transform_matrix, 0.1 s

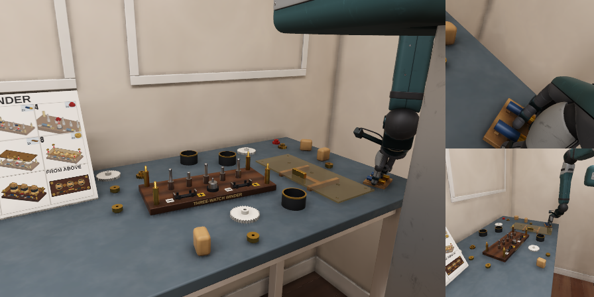R 450 -264 22, 21 11 -97, 59 -80 4, 11, tips 15 28 124, 15 65 125, 6 44 74. Base. Camera -297 356 385, 93 -20 -31, -21 -98 1
matrix: 0.778 0.592 0.210 0.450 0.584 -0.805 0.106 -0.264 0.232 0.040 -0.972 0.022; gripper: 0.011; thumb: 0.015 0.028 0.124; index: 0.015 0.065 0.125; middle: 0.006 0.044 0.074
base: 0.000 0.000 0.000

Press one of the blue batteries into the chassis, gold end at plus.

matrix: 0.777 0.594 0.210 0.450 0.585 -0.804 0.108 -0.264 0.233 0.039 -0.972 0.021; gripper: 0.004; thumb: 0.015 0.033 0.124; index: 0.015 0.060 0.125; middle: 0.006 0.044 0.075
